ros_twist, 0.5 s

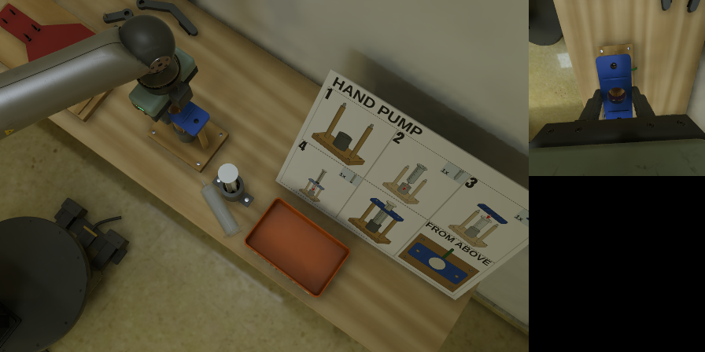R 577 -306 173, 0 0 -100, 100 0 0, 47. Camera 399 -632 1027, 19 14 -97, 59 -81 0

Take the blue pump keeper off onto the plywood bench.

twist: {linear: {x: -0.094, y: 0.000, z: 0.003}, angular: {x: 0.00, y: 0.00, z: 0.00}}
gripper: {position: 0.037}
